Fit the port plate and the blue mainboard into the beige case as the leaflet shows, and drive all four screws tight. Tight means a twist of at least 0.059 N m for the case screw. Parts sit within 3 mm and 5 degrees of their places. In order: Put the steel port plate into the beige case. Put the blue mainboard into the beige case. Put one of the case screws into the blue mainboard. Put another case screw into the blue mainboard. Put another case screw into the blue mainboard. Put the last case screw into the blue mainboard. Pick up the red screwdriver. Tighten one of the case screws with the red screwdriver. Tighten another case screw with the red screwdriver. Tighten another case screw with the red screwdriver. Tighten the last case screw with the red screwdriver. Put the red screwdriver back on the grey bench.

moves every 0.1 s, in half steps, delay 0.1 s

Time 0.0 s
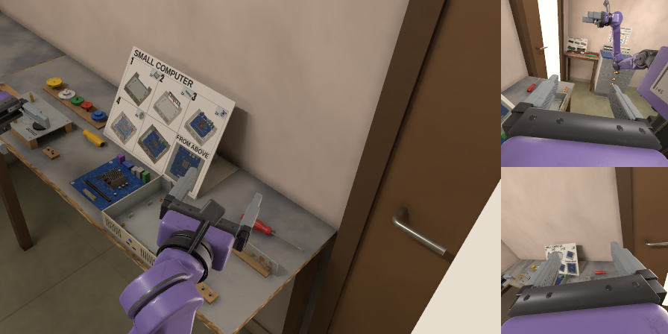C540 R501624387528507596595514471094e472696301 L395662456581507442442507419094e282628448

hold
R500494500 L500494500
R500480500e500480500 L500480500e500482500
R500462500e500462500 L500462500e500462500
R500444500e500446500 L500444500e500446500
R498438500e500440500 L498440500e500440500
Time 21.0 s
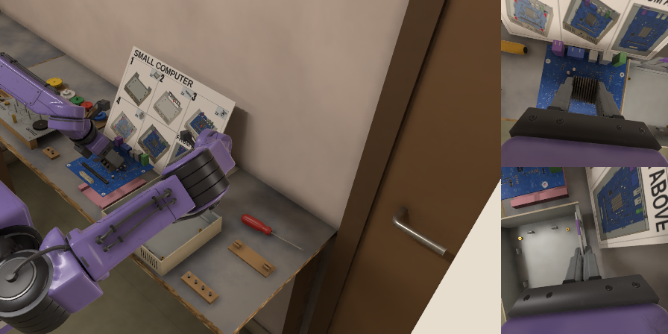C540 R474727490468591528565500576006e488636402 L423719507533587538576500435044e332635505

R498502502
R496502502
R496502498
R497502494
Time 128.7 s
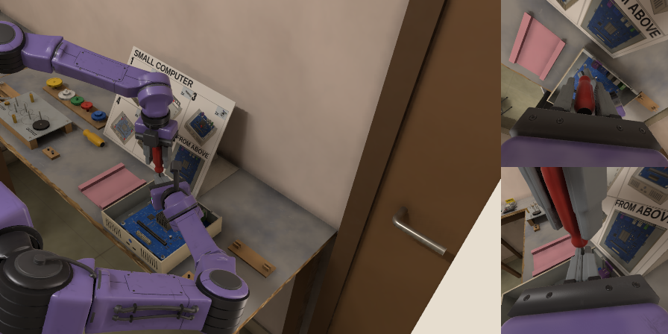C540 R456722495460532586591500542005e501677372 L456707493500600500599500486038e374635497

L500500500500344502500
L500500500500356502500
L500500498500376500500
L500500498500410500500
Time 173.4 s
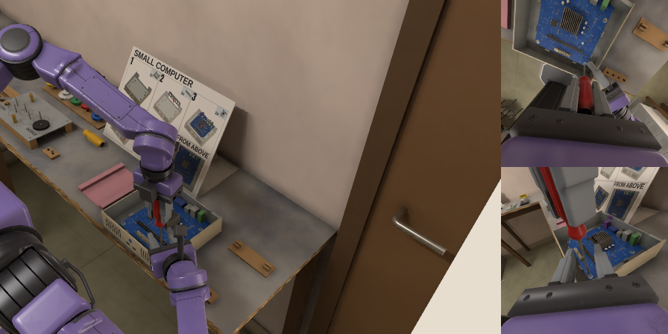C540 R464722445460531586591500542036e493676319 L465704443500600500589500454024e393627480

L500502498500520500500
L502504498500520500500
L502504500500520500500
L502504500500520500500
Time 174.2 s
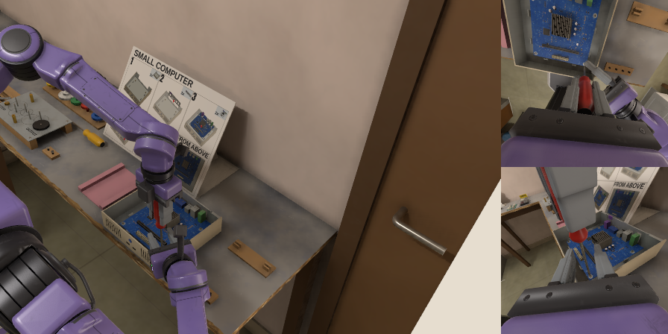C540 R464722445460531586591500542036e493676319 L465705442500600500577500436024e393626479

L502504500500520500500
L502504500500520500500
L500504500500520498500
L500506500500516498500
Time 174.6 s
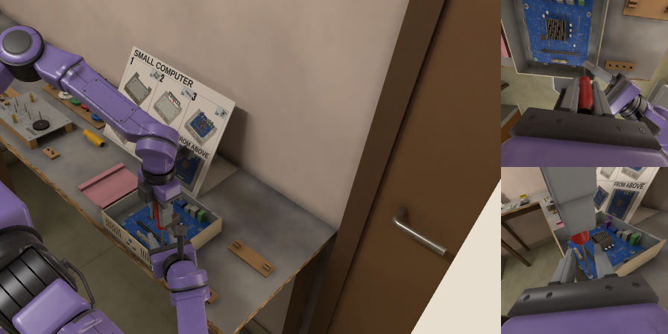C540 R464722445460531586591500542036e493676319 L466705442500600500569500428024e394627479

L498510500
L498508502
L498506504
L497502506
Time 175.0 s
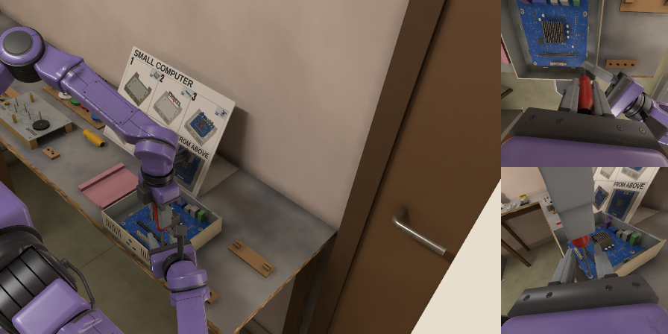C540 R464722445460531586591500542036e493676319 L466707442500600500565500424024e394628479

L495502506
L498502502
L500502496
L503502492502500502500
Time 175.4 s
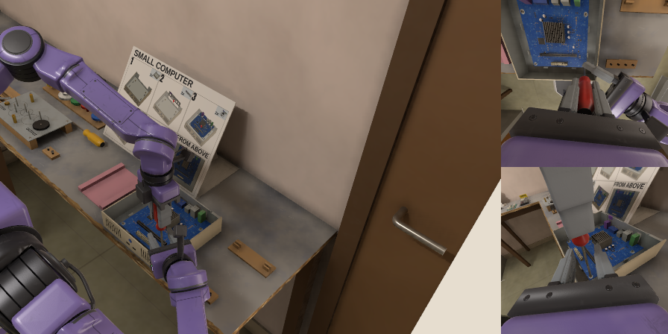C540 R464722445460531586591500542036e493676319 L465707443501600500565499424024e393628480

L505502490
L501502494
L498502500
L493502507
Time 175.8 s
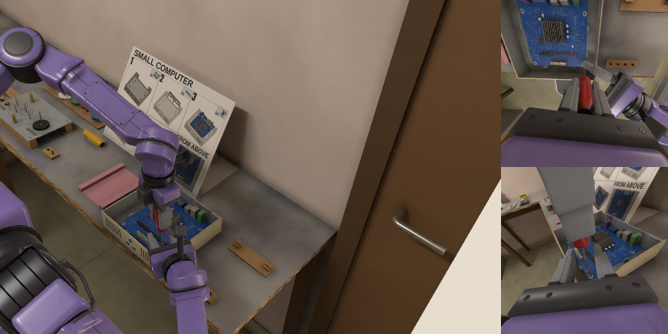C540 R464722445460531586591500542036e493676319 L466707442500600501565501424024e394628478

L493502509
L495504506
L502506500
L502506496
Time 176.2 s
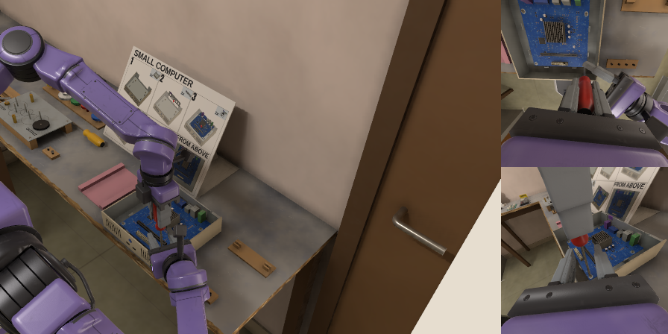C540 R464722445460531586591500542036e493676319 L465707443500600500565500424024e394628479

hold
L502506498
hold
hold
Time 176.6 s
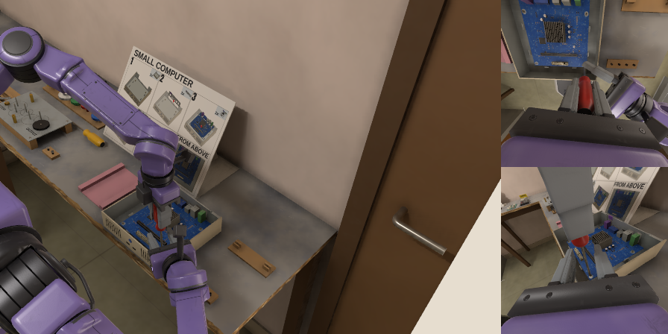C540 R464722445460531586591500542036e493676319 L465707442500600501565501424024e394627479

hold
L502504500
L502502500
L500500500
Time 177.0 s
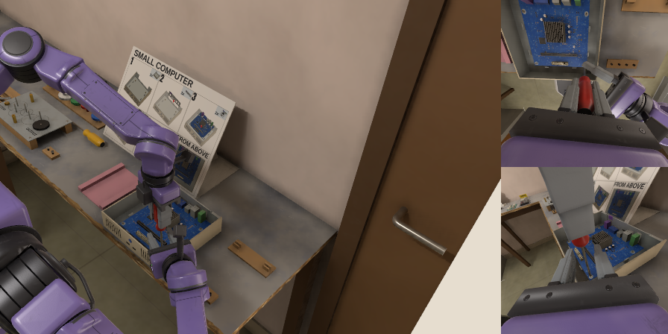C540 R464722445460531586591500542036e493676319 L465707442499600501565501424024e394627479

L498500498
L494500497
L494500495
L498500498
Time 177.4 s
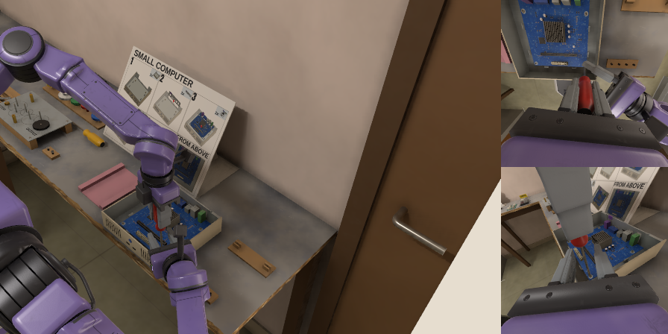C540 R464722445460531586591500542036e493676319 L465707442500600501565501424024e394627479

L504500500
L508500505
L510500505
L506500503
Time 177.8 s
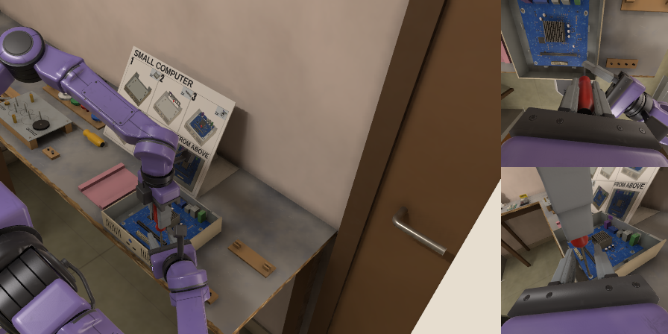C540 R464722445460531586591500542036e493676319 L465707442500600500565501424024e394628479

L500500498
L492500495
L491500493
L496500496
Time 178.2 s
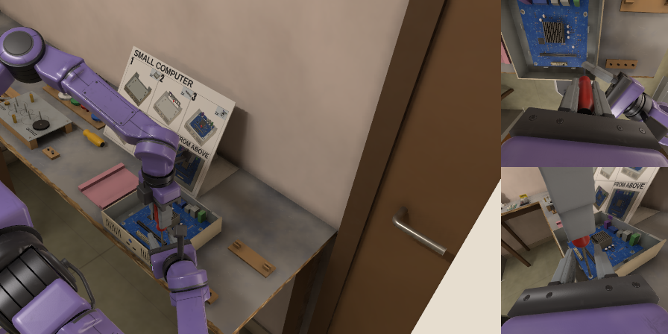C540 R464722445460531586591500542036e493676319 L465707442500600501565500424024e394628479

L502500500
L508500503
L510500505
L504504504
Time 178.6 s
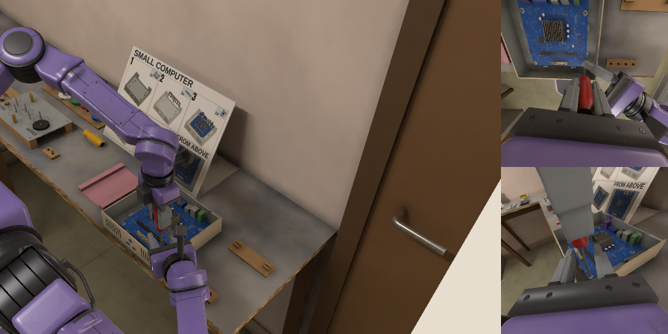C540 R464722445460531586591500542036e493676319 L466707442500600500565500424024e394628479

L498506502
L494506499
hold
hold
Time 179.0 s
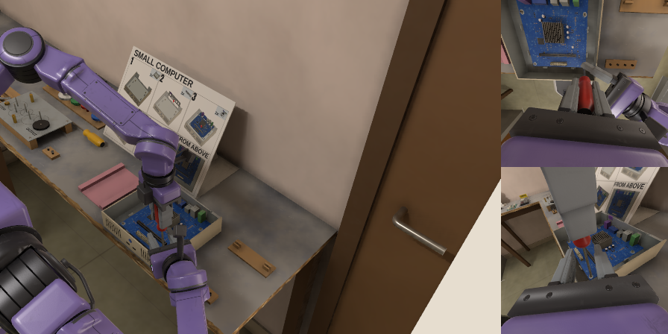C540 R464722445460531586591500542036e493676319 L466707442501600501565500424024e394628479

hold
L496504502
L496502502
L496502500
L498502496
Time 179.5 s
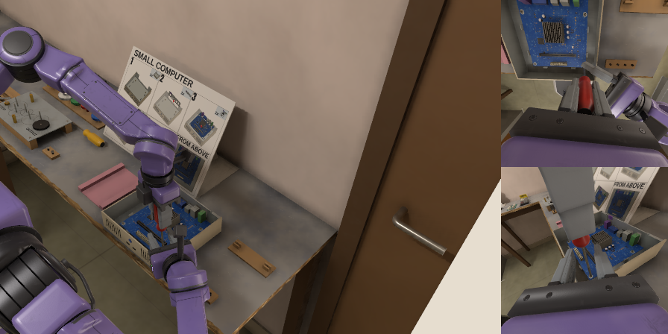C540 R464722445460531586591500542036e493676319 L466707442501600500565500424024e394628479

L501502492
L503502492
L500502498
L497502506
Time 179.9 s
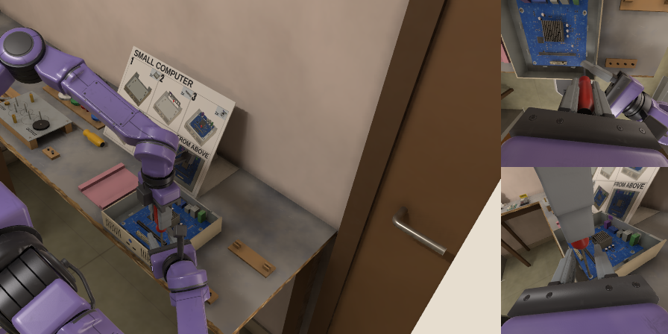C540 R464722445460531586591500542036e493676319 L466707441500600501565501424024e394628478

L495500512
L493498513
L495498508
L500500502
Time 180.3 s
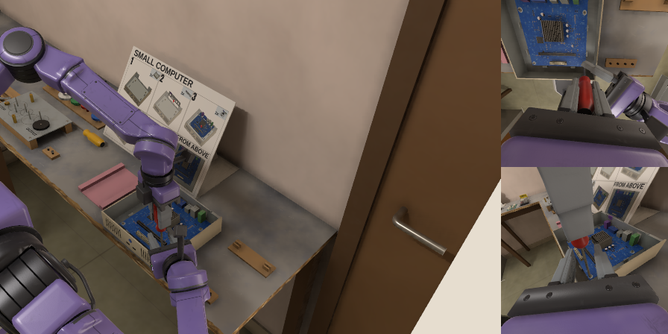C540 R464722445460531586591500542036e493676319 L465707442501600499565499424024e393628480

L505500494
L507500493
L504500496
L502500504
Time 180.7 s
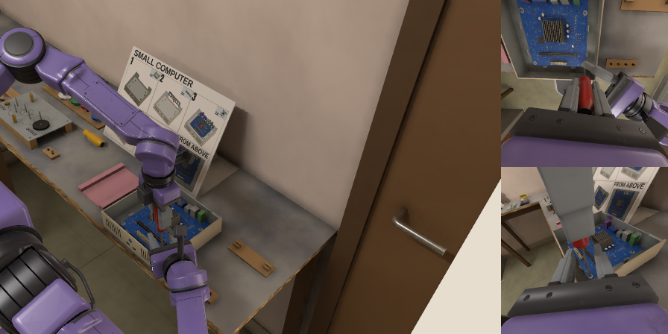C540 R464722445460531586591500542036e493676319 L466707442499600501565501424024e395628478

L497500510
L495500512
L495502506
L498502500
